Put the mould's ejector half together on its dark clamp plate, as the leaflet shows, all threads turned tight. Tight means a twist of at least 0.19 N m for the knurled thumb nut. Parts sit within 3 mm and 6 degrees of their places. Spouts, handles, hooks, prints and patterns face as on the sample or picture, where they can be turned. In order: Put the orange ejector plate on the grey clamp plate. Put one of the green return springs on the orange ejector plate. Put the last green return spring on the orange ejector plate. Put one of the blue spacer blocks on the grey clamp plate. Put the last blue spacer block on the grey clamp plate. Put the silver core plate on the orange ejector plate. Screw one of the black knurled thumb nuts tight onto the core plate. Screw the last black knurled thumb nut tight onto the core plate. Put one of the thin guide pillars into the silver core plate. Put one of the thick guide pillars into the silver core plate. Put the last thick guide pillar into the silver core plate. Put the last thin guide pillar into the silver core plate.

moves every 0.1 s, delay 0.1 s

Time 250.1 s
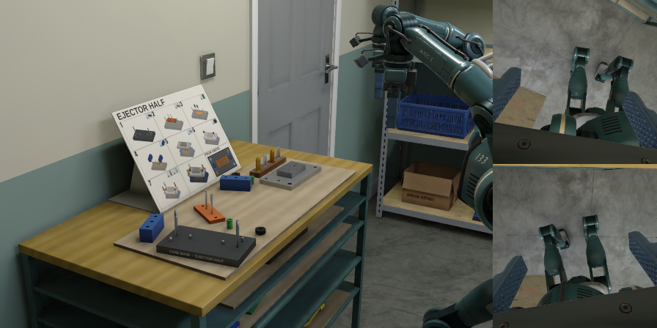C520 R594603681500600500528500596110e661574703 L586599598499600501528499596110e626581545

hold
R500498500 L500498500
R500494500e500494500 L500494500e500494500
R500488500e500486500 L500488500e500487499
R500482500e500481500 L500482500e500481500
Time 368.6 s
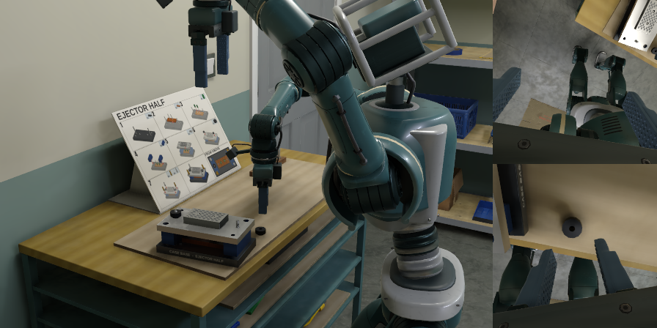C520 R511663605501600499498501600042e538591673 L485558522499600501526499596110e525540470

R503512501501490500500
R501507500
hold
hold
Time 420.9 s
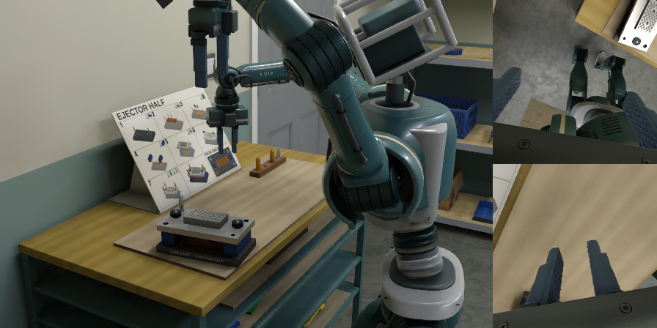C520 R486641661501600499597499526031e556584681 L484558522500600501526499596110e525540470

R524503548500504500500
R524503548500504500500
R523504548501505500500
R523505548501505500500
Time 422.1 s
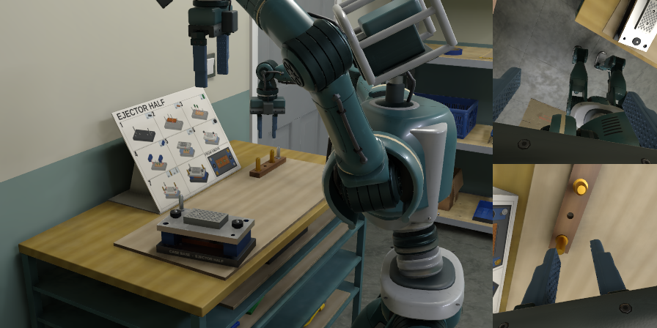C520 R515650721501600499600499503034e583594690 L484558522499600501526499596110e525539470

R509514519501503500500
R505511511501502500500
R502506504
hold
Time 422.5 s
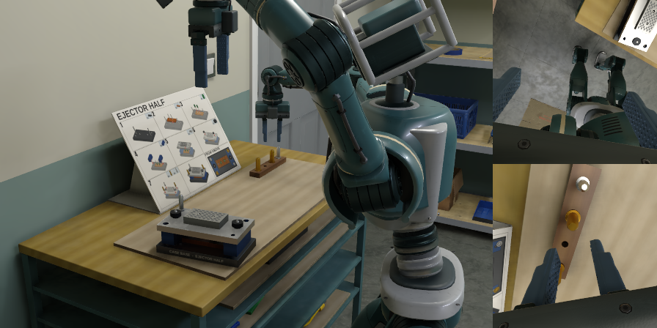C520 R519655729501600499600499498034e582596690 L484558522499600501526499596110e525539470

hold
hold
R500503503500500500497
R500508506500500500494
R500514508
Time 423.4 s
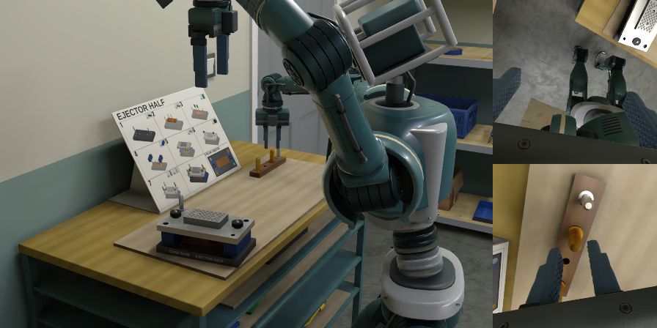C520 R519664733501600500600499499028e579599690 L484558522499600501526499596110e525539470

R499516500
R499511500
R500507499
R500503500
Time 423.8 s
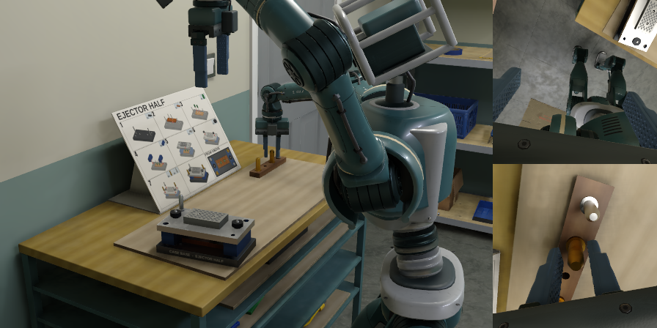C520 R519670733501600500600499499028e578600690 L484558522499600501526499596110e525539470

R500501500
hold
R500500500500500500472
hold
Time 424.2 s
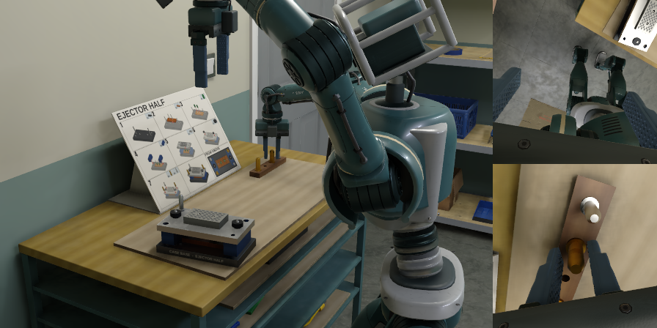C520 R519671733501600500600499499027e578600690 L484558522499600501526499596110e525539470

hold
hold
hold
hold
R500493499
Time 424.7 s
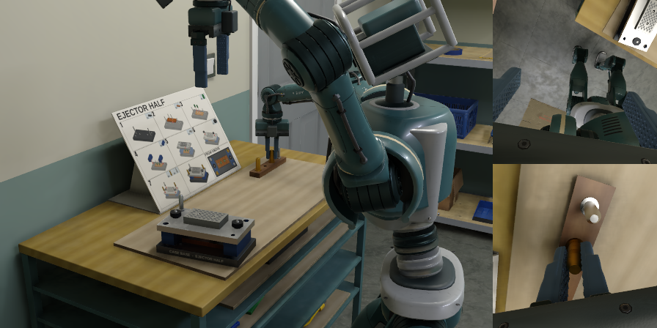C520 R519671733501600500600499499014e578600690 L484558522499600501526499596110e525539470

R500485499
R498473496
R496464491
R492460481e505488500
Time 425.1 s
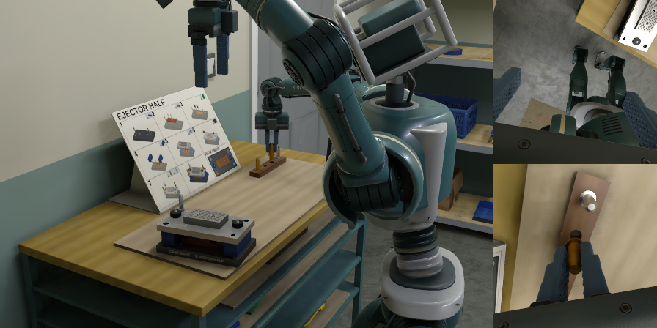C520 R518663731501600500600499499014e579599690 L484558522499600501526499596110e525539470

R488462473e504487499
R484467465
R481473460
R480478457
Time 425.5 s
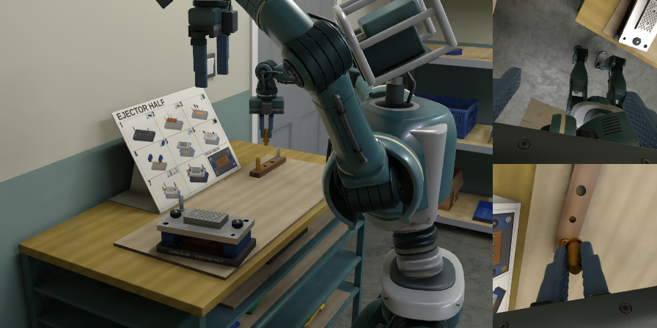C520 R513648719501600500600499498014e582594690 L485558522500600501526499596110e525540470

R479482455
R478484454
R478486454
R478489453e483488496
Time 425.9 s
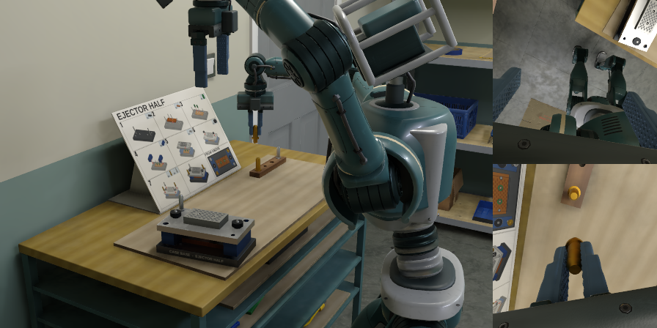C520 R504640699501600500600499498014e578591689 L484558522499600501526499596110e525540470

R478491452e481485494
R478492452
R478493453
R478494453
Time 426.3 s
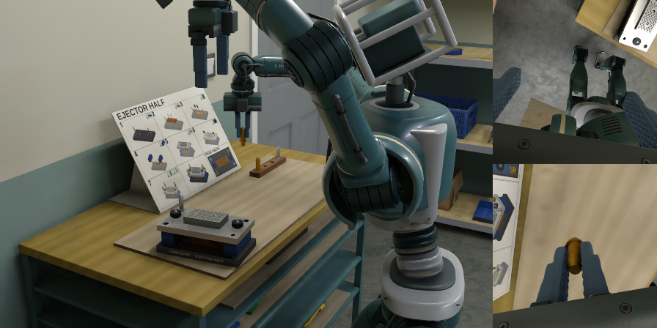C520 R494636679501600500600499498014e570585686 L484558522499600501526499596110e525540470

R478494452
R478496452
R477497452e470489484
R477498452e469488481
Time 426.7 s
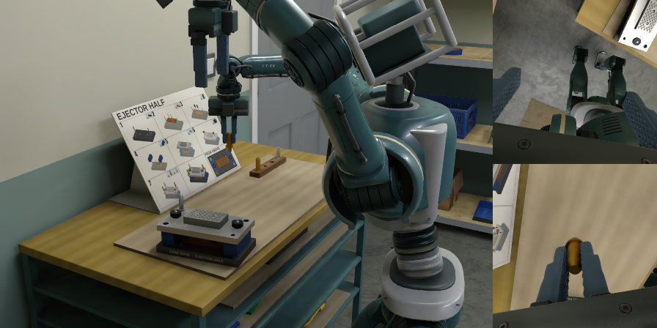C520 R485634658501600500600499498014e557581681 L484558522499600501526500596110e525540470

R478498452e468490479
R478499452e468493477
R478500452e468494474
R478502452
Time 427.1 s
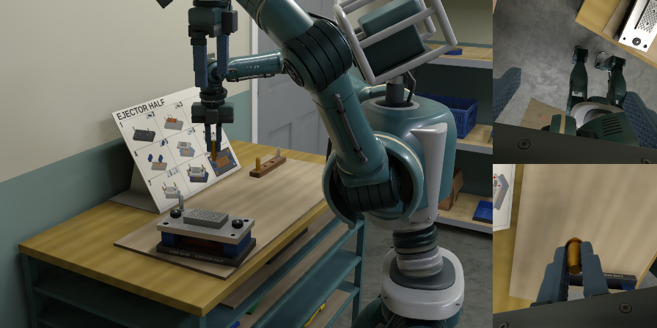C520 R475634637501600500600499498014e543577672 L484558522499600501526499596110e525539470

R478503452
R478504452
R478504452
R478506452
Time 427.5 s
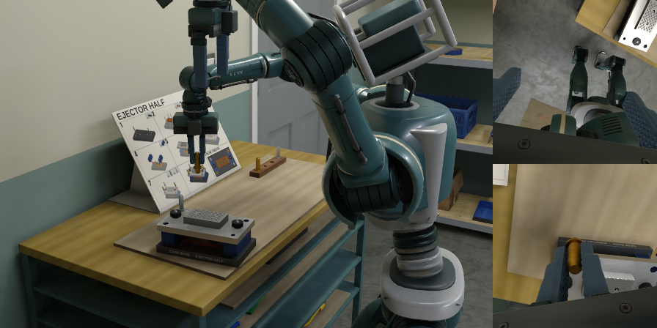C520 R465635616501600500600499498014e529576659 L484558522499600501526500596110e525540470

R478508453
R479511454e477506459
R480513456e480507458
R482515462
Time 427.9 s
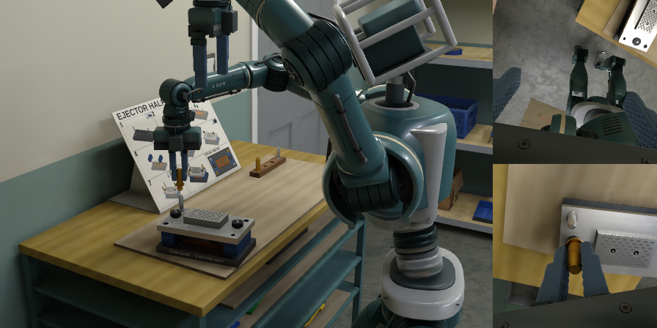C520 R456639596501600500600499498014e518579641 L484558522499600501526500596110e525539470

R485516468
R490517477
R493517485
R496515493
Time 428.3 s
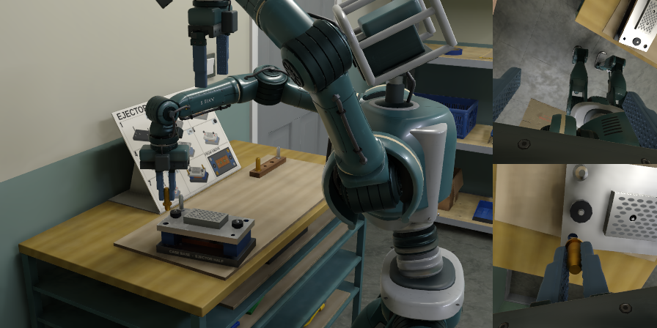C520 R450646583501600500600499498014e512584627 L484558522499600501526499596110e525540470

R498511497
R499505499
hold
hold
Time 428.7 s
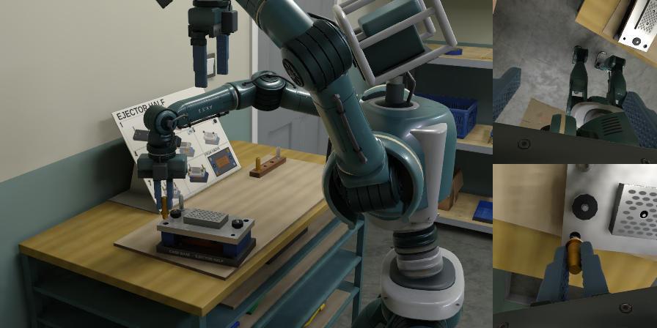C520 R449650582500600500600500498014e511587624 L484558522499600501526499596110e525540470

hold
hold
R501500501
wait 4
R500501500
R500503500
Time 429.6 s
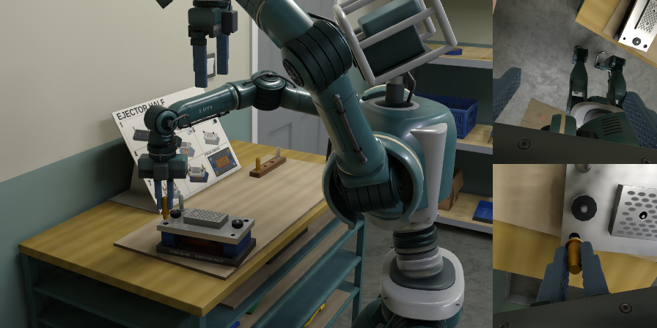C520 R450650582500600500600500498014e511587624 L484558522499600501526499596110e525540470

R500505500
R500505500
R500505500
R500505500
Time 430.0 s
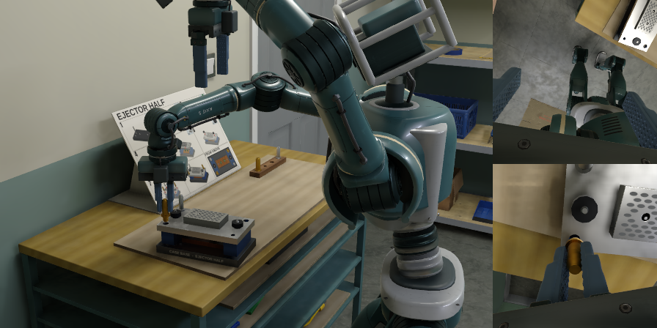C520 R450652582500600500600500498014e511588625 L484558522499600501526499596110e525540470

R500505500
R499505500
R499505500
R500506500
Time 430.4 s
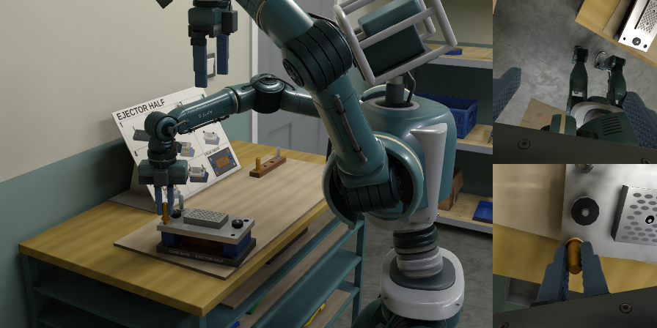C520 R450654582500600500600500498014e510589624 L484558522499600501526499596110e525540470

R500508500
R500509500
R500509500
R500510500
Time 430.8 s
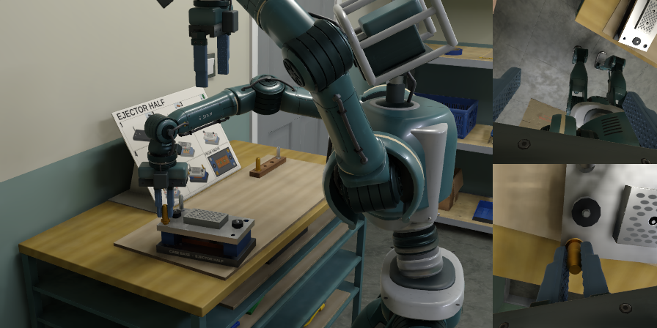C520 R449656582500600500600500498014e510590624 L485558522499600501526499596110e525539470

R500511500
R500511500
R500512500
R500514500
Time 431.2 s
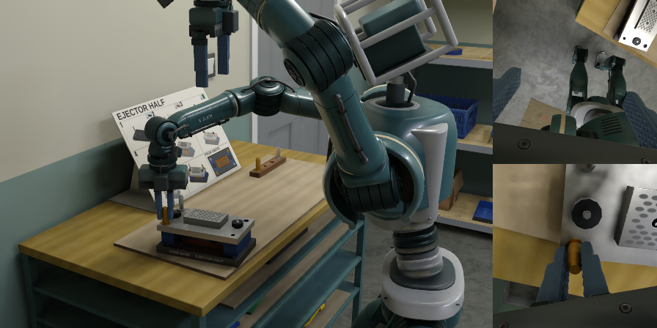C520 R449657582500600500600500498014e510591624 L485558522499600501526499596110e525539470

R500516500
R500519500
R500521500
R500523500
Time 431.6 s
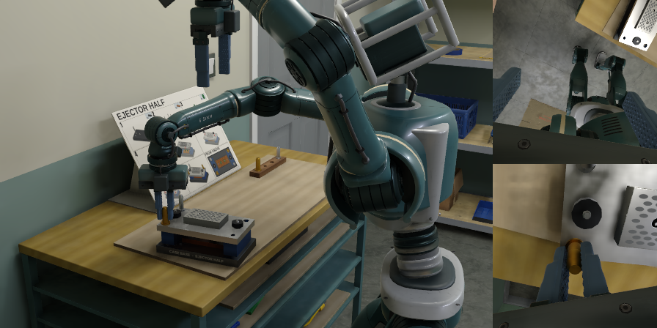C520 R449657582500600500600500498014e510591624 L485558522499600501526499596110e525539470

R499502500
hold
hold
hold
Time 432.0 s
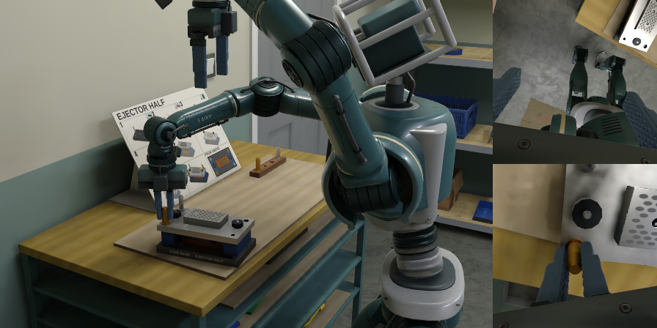C520 R449657582501600500600499498014e510591624 L484559522500600501526499596110e525540470

hold
hold
R500501500
R500500501
hold
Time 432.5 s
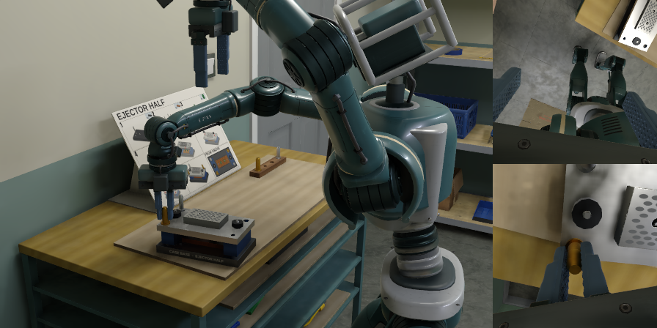C520 R449657582500600500600500498014e510591624 L485558522499600501526499596110e525540470

hold
R500500500500500500513
hold
hold
hold
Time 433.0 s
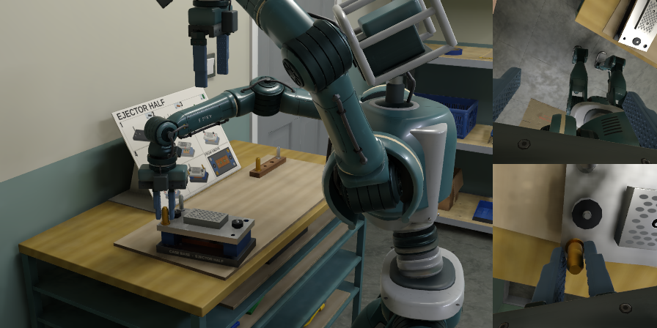C520 R449657582500600500600500498025e510591625 L484558522499600501526499596110e525540470

R500499500
R501494500
R501487501
R501479503
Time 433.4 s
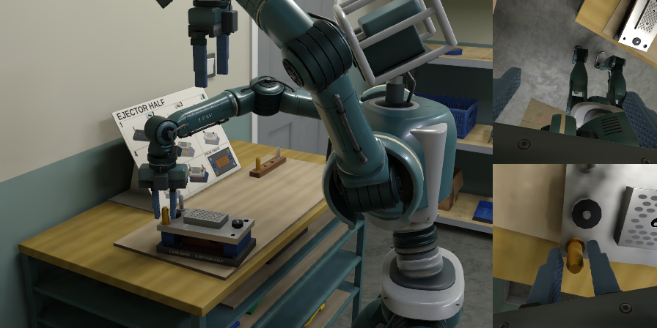C520 R450656582500600500600500498027e510590625 L484558522499600501526499596110e525540470

R503474507500499500500
R508475518500497500500
R514482529500495500500
R518490539500494500500
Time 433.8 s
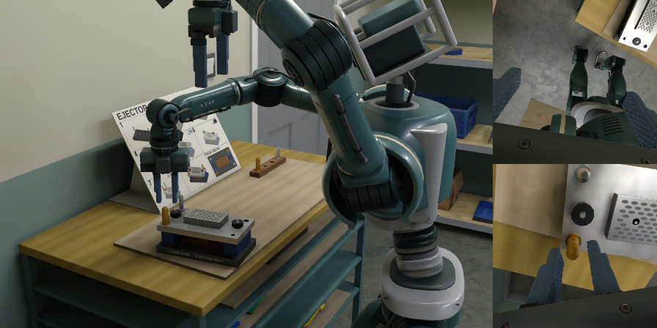C520 R451646586500600500600500500027e512585629 L484558522500600501526499596110e525540470

R520495544500493500500
R522498547500494500500
R522499547500494500503e525493541
R522500546500495499500
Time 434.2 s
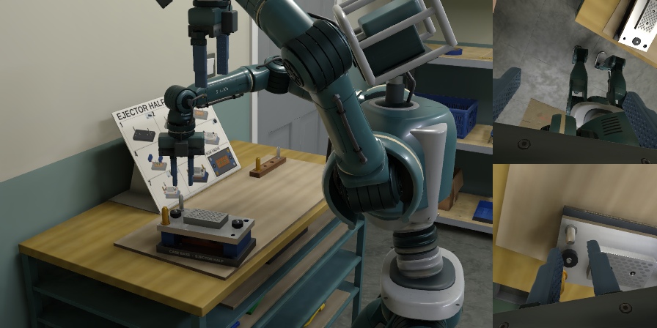C520 R461643607499600500599501511027e523580653 L484558522500600501526499596110e525539470

R522500546500495499500
R522501547500495499500
R522501548500495500500
R522501547500496500500
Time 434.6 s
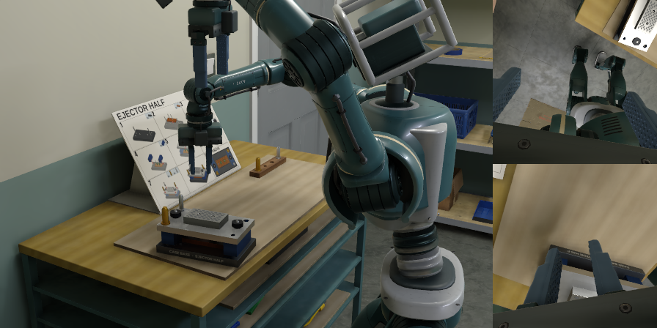C520 R469643624500600499598500518030e533581664 L484558522500600501526499596110e525539470

R521501547501496500500
R521501547501496500500e532504523
R522501547500496499500e533504521
R522502547500496499500e532505518
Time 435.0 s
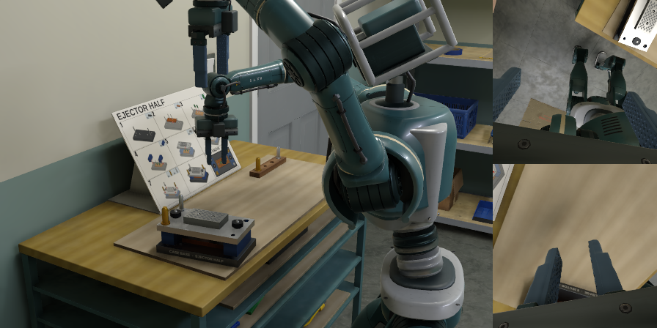C520 R479644645500600500597500524030e547583677 L484558522500600501526499596110e525539470

R522503547500496500503
R522503547501496500500
R522504547501495500500
R522505547500495499500
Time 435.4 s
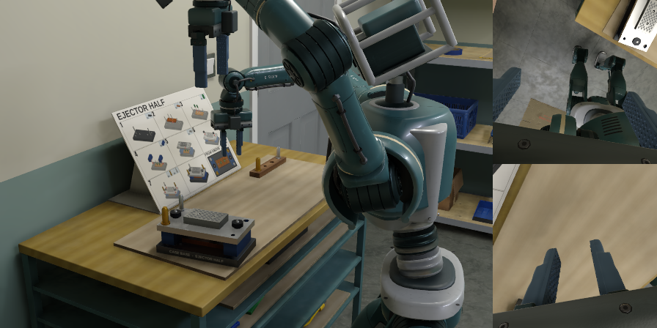C520 R488645665500600499595500530033e561586684 L484558522500600501526499596110e525539470

R522505547500496499500
R522506546501495500500
R521507546501494500500
R521509545500494500500e519504503
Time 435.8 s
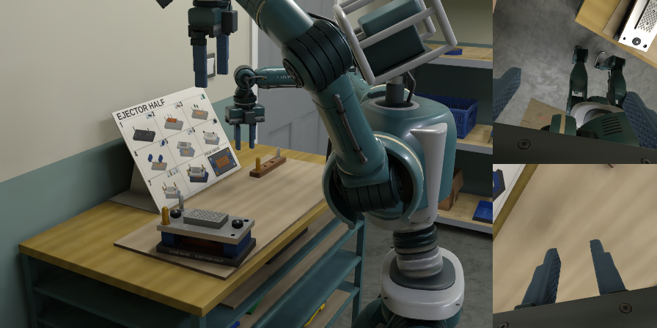C520 R498647686500600499593500537033e573591688 L484558522500600501526499596110e525539470

R520510542500494500500e516503502
R517512536500494500500e511507502
R514513529501495499500
R509512520501497500500
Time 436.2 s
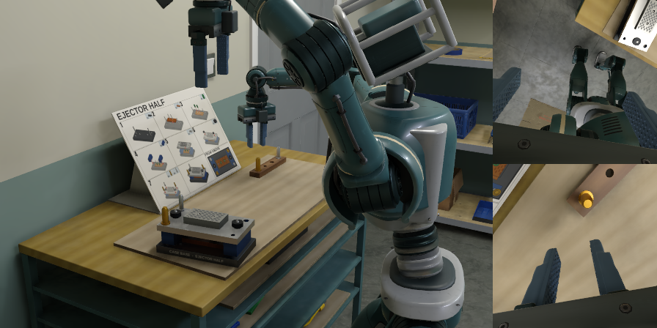C520 R506651703500600499589500546033e580594689 L485558522499600501526499596110e525540470

R505510511
R502505504
hold
hold
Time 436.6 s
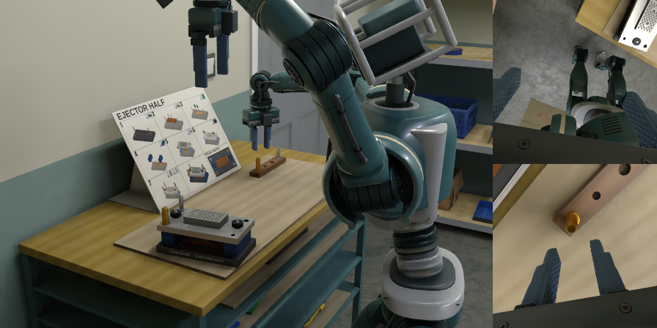C520 R509655709500600499588500548033e581596690 L485558522499600501526499596110e525540470

hold
hold
hold
R499500499
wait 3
R499504503500499499497
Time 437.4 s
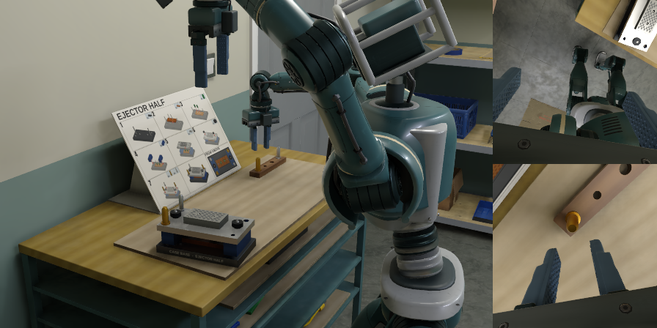C520 R509655709500600500588500548033e581596690 L484558522499600501526499596110e525540470

R497508505
R496514507500500500496
R496518507
R497522505
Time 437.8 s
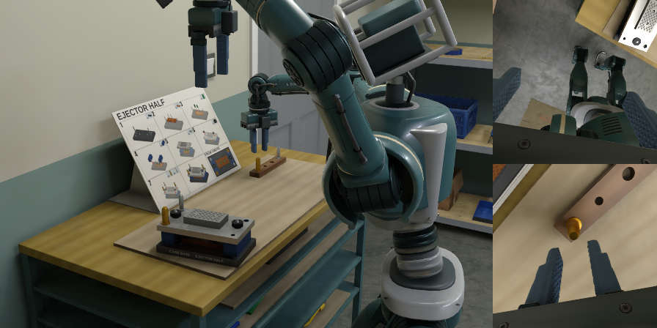C520 R508659711501600500587499549029e579596690 L484558522499600501526499596110e525540470

R498522502
R499520501
R500516501
R500511500
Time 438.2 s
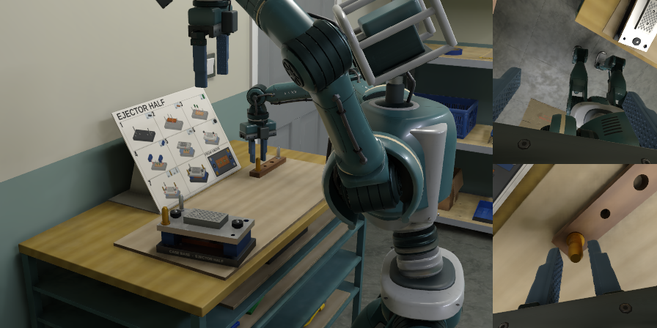C520 R507668712501600500587499548029e576598689 L484558522499600501526499596110e525540470

R500507500
hold
hold
R500500500500500500472
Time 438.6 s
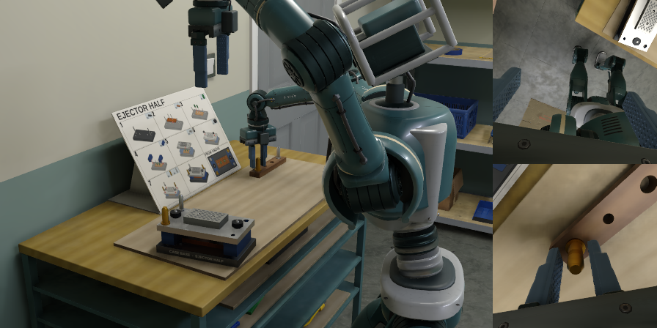C520 R507671712501600500587499549029e576599689 L484558522499600501526499596110e525540470

hold
hold
hold
hold
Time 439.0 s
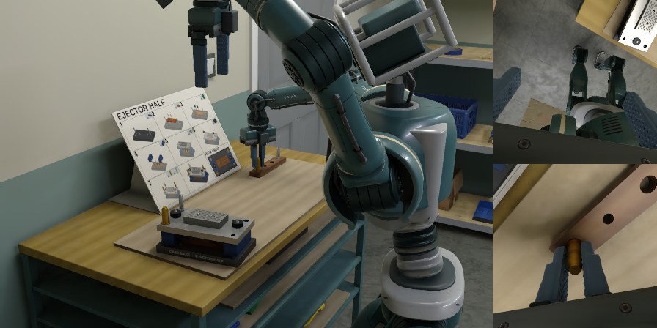C520 R507671712501600500587499549015e576599689 L484558522499600501526499596110e525540470

hold
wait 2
R500493499
R500484498500499500500
R500475493500496500500
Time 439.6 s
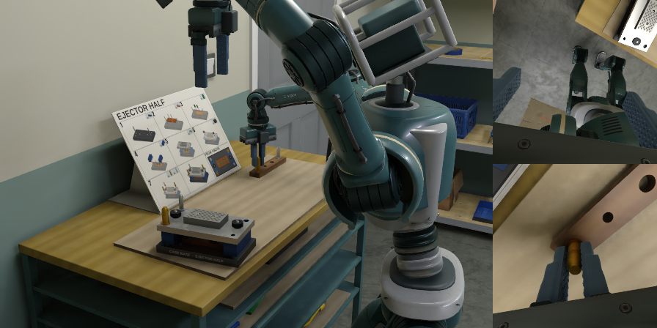C520 R507670712501600500587499549014e576599690 L484558522499600501526499596110e525540470

R499470486500493500500
R499473478500489500500
R498479471500485500500e505493500
R497484464500483499500e503491499
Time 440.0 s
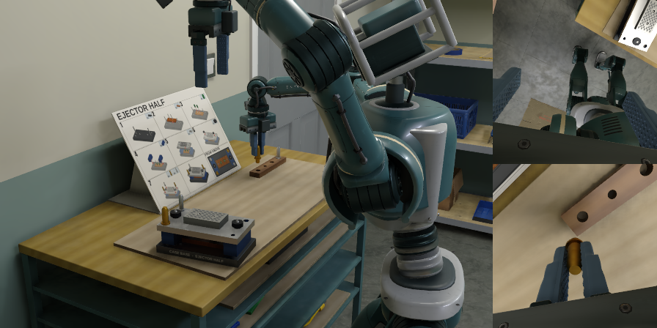C520 R507658705500600500580500560014e579597690 L484558522500600501526499596110e525540470

R497486457500482499500
R497488451500482500500
R496490449499482500500 L500500500
R496491447499482500500
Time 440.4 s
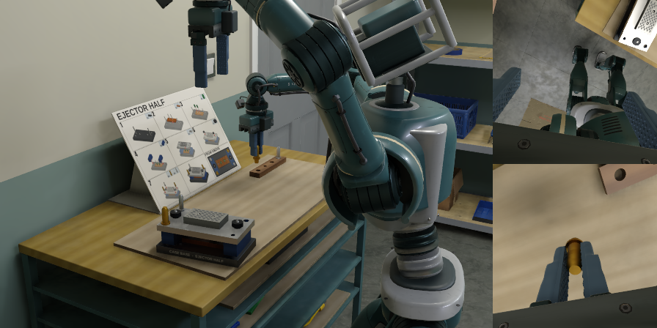C520 R505652683501600500559499581014e579594689 L485558522499600501526499596110e525540470

R496492446499483500500
R496493445500484500500
R495495445500485500500e478488495
R495496445499485500500
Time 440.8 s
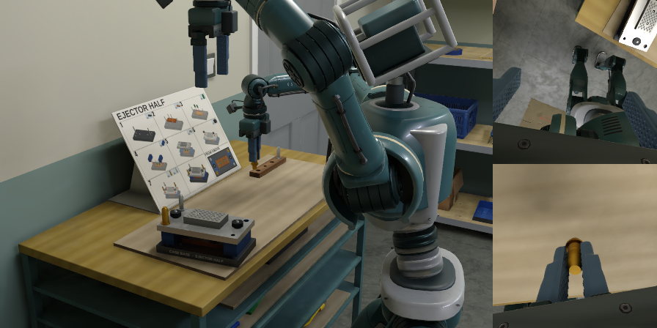C520 R504649662501600501539499592014e575592689 L484559522499600501526500596110e525540470

R496496445499485500500
R496497445500484500500
R496497445500484500500e466487486
R496498445499484499500e463487482
